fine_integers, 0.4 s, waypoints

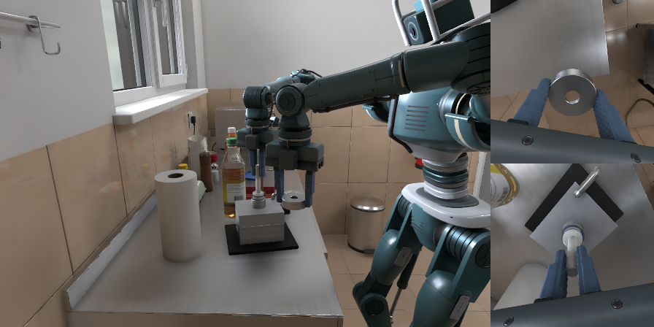R 544 -16 1062, 0 -1 -100, -84 55 -1, 13. L 505 233 1077, -1 0 -100, -81 58 1, 53. Base. Camera 675 862 1346, -10 -95 -28, -99 11 -3
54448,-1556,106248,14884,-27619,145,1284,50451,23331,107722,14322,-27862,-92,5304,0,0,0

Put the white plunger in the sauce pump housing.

54451,-1546,105532,14888,-27606,182,0,50452,23340,107754,14321,-27863,-90,4356,-20,-1,1
